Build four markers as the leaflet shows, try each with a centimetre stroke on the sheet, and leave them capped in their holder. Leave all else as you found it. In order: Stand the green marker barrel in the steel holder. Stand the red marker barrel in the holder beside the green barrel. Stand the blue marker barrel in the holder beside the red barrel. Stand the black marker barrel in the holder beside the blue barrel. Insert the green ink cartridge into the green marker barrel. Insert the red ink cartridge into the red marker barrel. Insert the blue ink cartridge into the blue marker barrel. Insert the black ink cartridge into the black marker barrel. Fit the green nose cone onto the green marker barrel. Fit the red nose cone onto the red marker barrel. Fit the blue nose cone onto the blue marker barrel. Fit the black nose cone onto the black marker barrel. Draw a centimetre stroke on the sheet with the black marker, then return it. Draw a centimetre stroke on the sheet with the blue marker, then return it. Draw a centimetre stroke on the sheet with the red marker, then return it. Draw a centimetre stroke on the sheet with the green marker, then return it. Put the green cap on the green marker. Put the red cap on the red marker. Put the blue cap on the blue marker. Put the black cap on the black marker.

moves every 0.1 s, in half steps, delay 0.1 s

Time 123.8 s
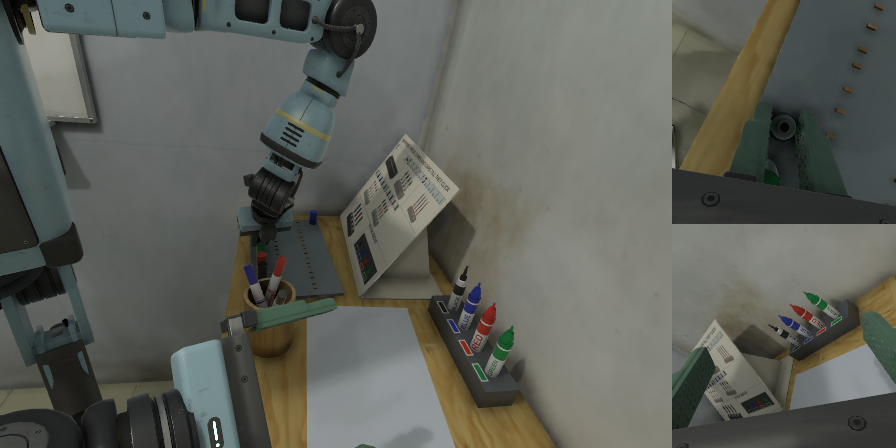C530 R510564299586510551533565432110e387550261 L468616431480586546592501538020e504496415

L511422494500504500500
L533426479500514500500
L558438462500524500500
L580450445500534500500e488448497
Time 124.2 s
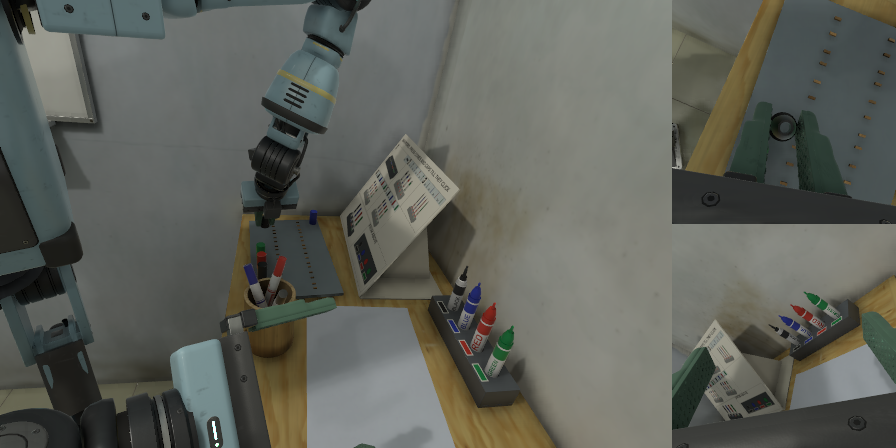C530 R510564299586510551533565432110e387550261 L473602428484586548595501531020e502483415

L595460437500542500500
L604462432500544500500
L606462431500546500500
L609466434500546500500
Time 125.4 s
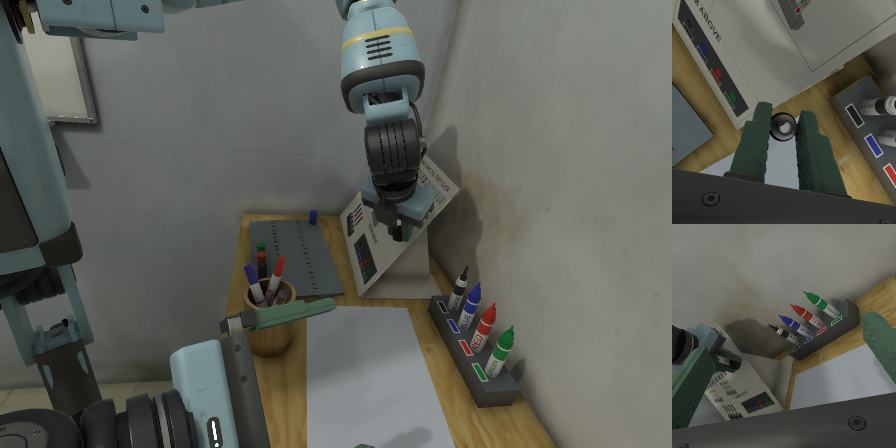C530 R510564299586510551533565432110e387550262 L547583389532587537574502433020e503476411

L623492462499550497500
L608500468501542498500
L585510474501534498500
L550526485498522499500
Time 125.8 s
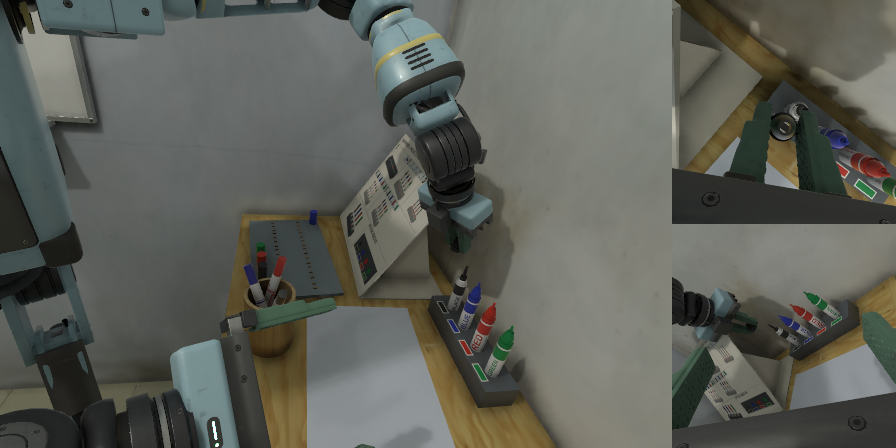C530 R510564299586510551533565432110e387550261 L568582382541587527552502415020e505483410

L522536494
L507528499
hold
hold
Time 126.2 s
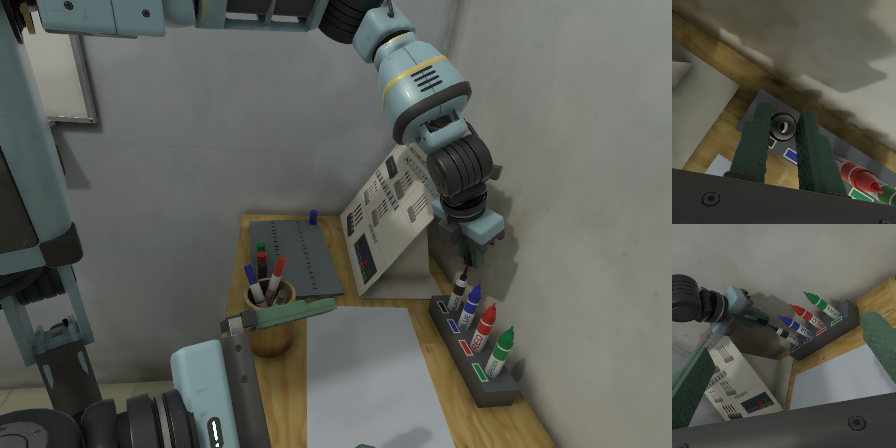C530 R510564299586510551533565432110e387550261 L573588381543587523546501411020e507491410

hold
hold
L498506499502502501500
L498512499
L500520500
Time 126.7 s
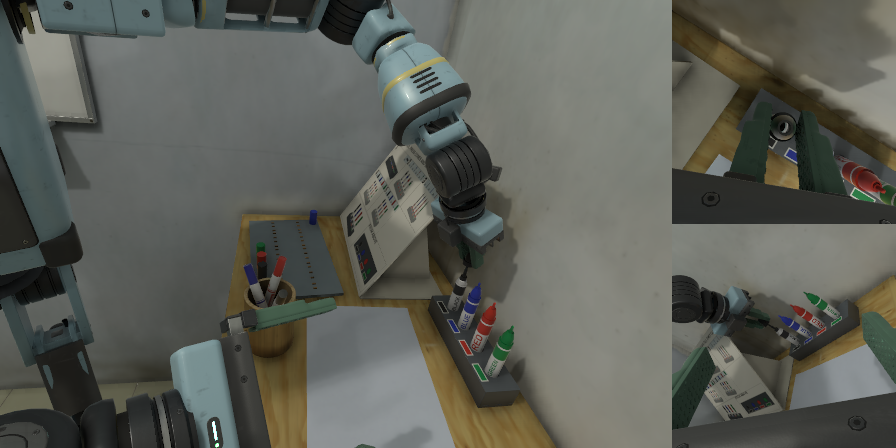C530 R510564299586510551533565432110e387550261 L573589381543587523545501411020e507492410

L500526500
L500528500
L500526500
L500520500
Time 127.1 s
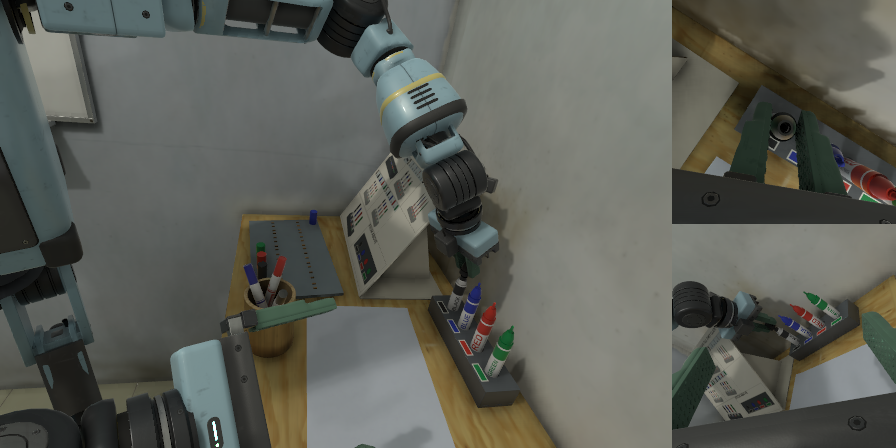C530 R510564299586510551533565432110e387550261 L573595381543587523545501411020e507497409

L500514500
hold
L500500500500500500510
L500500500500500500506
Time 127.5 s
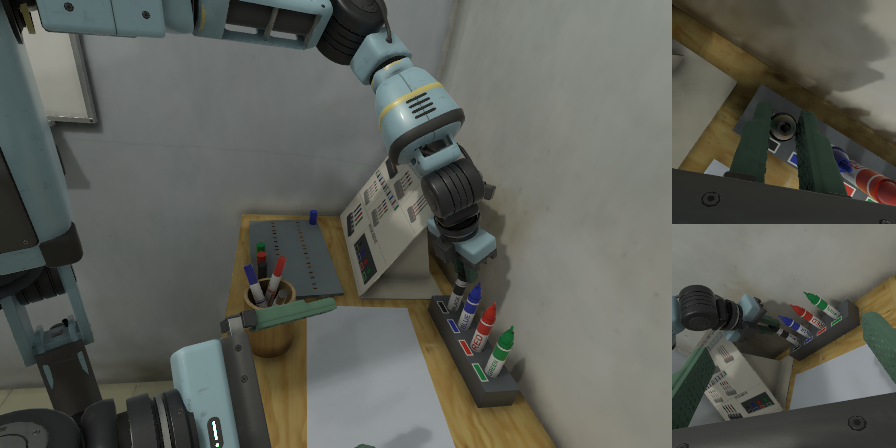C530 R510564299586510551533565432110e387550261 L573596381543587523545501411020e507499409

hold
hold
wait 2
L500500500500500500475
hold
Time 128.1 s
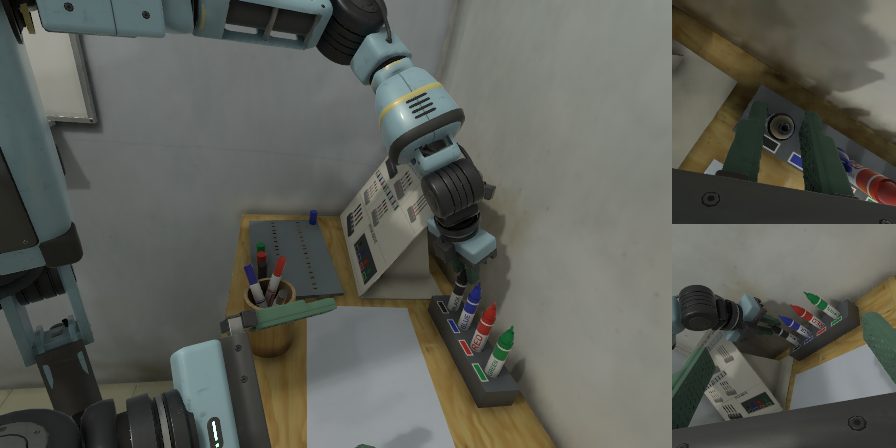C530 R510564299586510551533565432110e387550261 L573596381543587523545501411026e507499409

hold
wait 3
L500506500
L500512500
L498520499
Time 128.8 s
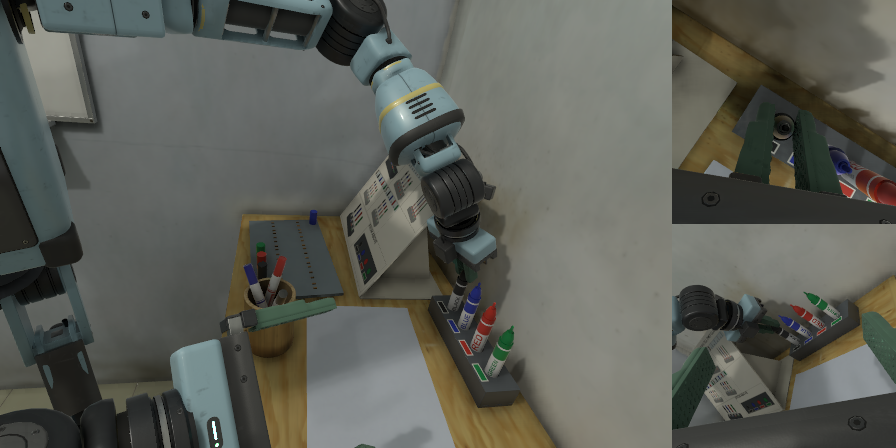C530 R510564299586510551533565432110e387550261 L573597381544587523545501411015e507499409

L497526501
L497526501
L497524501
L497514501
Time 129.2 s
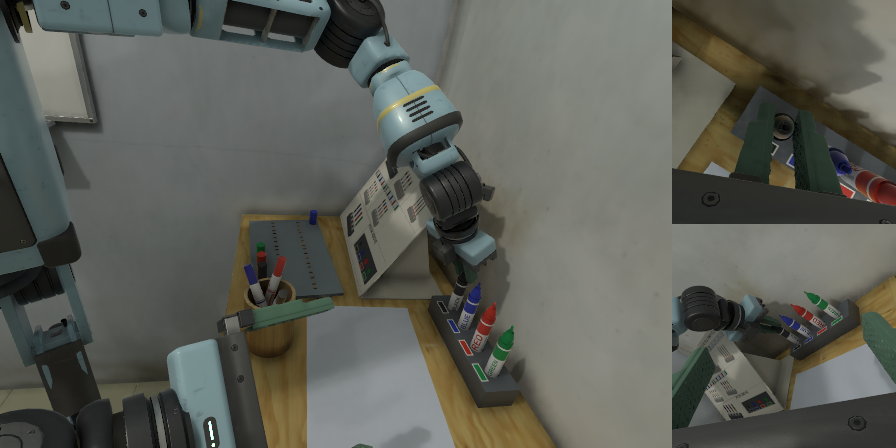C530 R510564299586509551533565432110e387550262 L573597380545586524545501411015e507500409

L497504501
L497494501
L497486501
hold
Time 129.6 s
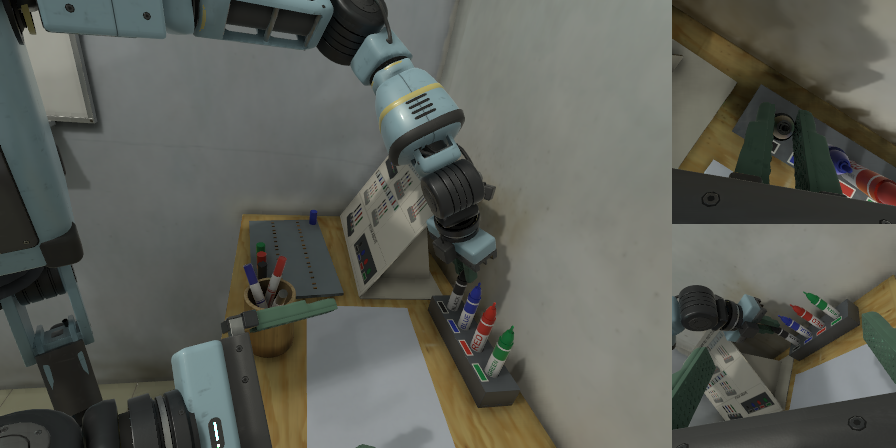C530 R511564299586510551533565432110e387550261 L573596381543587523545501411015e507499409

hold
hold
L500500500
hold
L500504500
